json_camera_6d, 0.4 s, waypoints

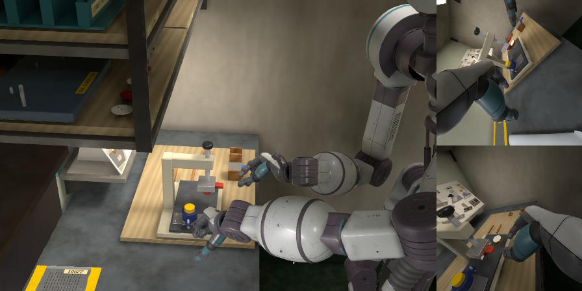R 83 109 1705, -78 49 39, 7 -55 83, 13, tips 21 34 154, 23 82 155, 9 54 92. L -56 281 1444, -53 71 47, 11 60 -79, 43, tips 21 -15 153, 21 -102 155, 8 -55 93. Base. Camera 1137, 2 -86 -52
{"right": {"position": [0.083, 0.109, 1.705], "rotation": [-0.618, -0.677, -0.400, 0.066, -0.551, 0.832], "gripper": 0.013, "thumb": [0.021, 0.034, 0.154], "index": [0.023, 0.082, 0.155], "middle": [0.009, 0.054, 0.092]}, "left": {"position": [-0.056, 0.281, 1.444], "rotation": [0.844, 0.367, 0.391, 0.105, 0.601, -0.792], "gripper": 0.043, "thumb": [0.021, -0.015, 0.153], "index": [0.021, -0.102, 0.155], "middle": [0.008, -0.055, 0.093]}, "base": [0.000, 0.000, 0.000]}

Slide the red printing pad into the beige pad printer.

{"right": {"position": [0.115, 0.087, 1.714], "rotation": [-0.618, -0.679, -0.397, 0.055, -0.541, 0.839], "gripper": 0.013, "thumb": [0.021, 0.034, 0.154], "index": [0.024, 0.082, 0.155], "middle": [0.009, 0.054, 0.093]}, "left": {"position": [-0.056, 0.281, 1.444], "rotation": [0.844, 0.367, 0.390, 0.105, 0.601, -0.792], "gripper": 0.043, "thumb": [0.021, -0.015, 0.153], "index": [0.021, -0.102, 0.155], "middle": [0.008, -0.055, 0.093]}, "base": [0.000, 0.000, 0.000]}
